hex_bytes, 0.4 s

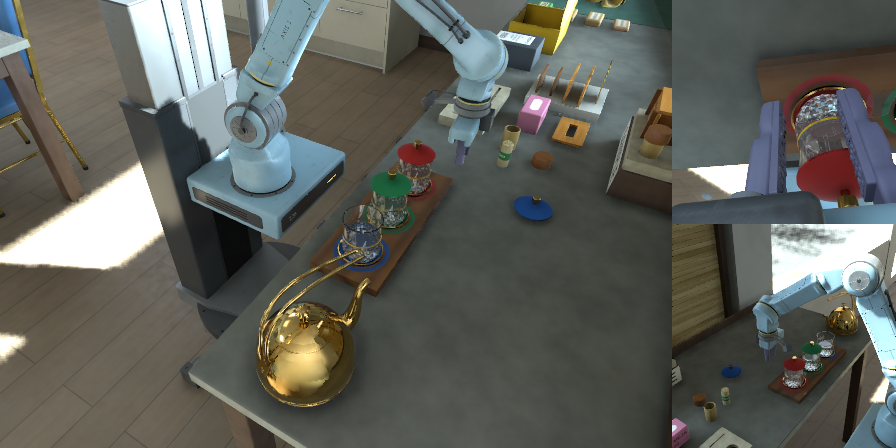R 268 540 812, 3 100 -2, -43 0 -90, 30. Camera 660, 0 68 73, 100 -1 0

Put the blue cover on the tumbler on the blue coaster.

C686FD9C380D8097C4943
